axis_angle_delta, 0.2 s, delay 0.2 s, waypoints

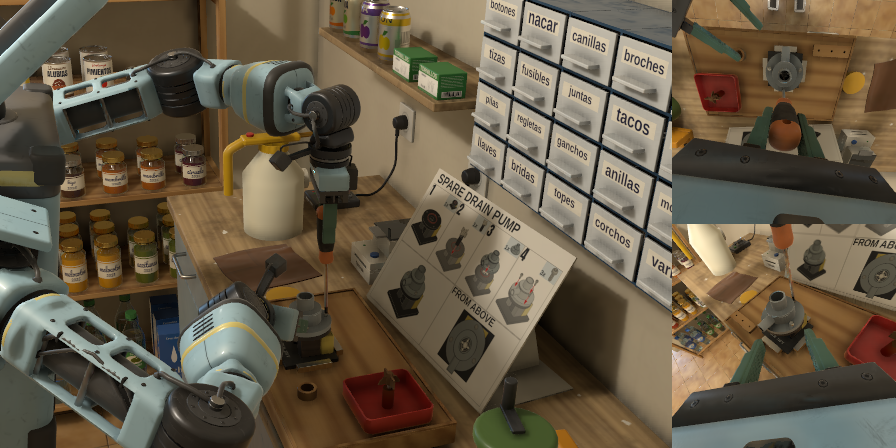R 419 -78 152, 54 65 -53, 77 -64 1, 56. L 516 -1 267, 0 0 -100, 17 98 0, 32. Base. Camera 79 -1225 877, 32 85 -42, 94 -33 3

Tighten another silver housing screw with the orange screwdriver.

right position: 0.1 0.0 0.0
left position: 0.2 0.2 -0.6; rotation: -0.01 0.01 -1.00 29.0; gripper: 0.0
base: 0.0 0.0 0.0
